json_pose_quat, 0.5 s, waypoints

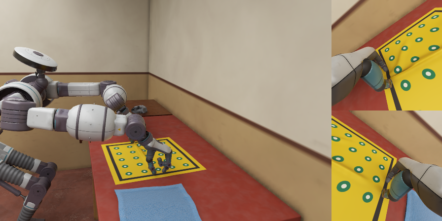R 833 -655 819, 0 0 -100, 98 18 0, 12, tips 22 35 152, 23 81 153, 9 54 87. L 760 -282 819, 0 -1 -100, -98 -18 0, 16, tips 22 -32 152, 23 -84 153, 9 -53 88. Base. Camera 655 -1689 1379, 18 95 -26, 98 -18 4
{"right": {"position": [0.833, -0.655, 0.819], "rotation": [0.002, 0.641, 0.767, 0.000], "gripper": 0.012, "thumb": [0.022, 0.035, 0.152], "index": [0.023, 0.081, 0.153], "middle": [0.009, 0.054, 0.087]}, "left": {"position": [0.760, -0.282, 0.819], "rotation": [0.006, 0.768, -0.640, 0.004], "gripper": 0.016, "thumb": [0.022, -0.032, 0.152], "index": [0.023, -0.084, 0.153], "middle": [0.009, -0.053, 0.088]}, "base": [0.000, 0.000, 0.000]}

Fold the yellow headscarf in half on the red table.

{"right": {"position": [0.830, -0.655, 0.818], "rotation": [0.003, 0.641, 0.767, 0.001], "gripper": 0.000, "thumb": [0.022, 0.045, 0.151], "index": [0.024, 0.072, 0.152], "middle": [0.009, 0.054, 0.081]}, "left": {"position": [0.758, -0.283, 0.816], "rotation": [0.007, 0.768, -0.641, 0.004], "gripper": 0.000, "thumb": [0.022, -0.044, 0.151], "index": [0.024, -0.073, 0.152], "middle": [0.009, -0.054, 0.080]}}
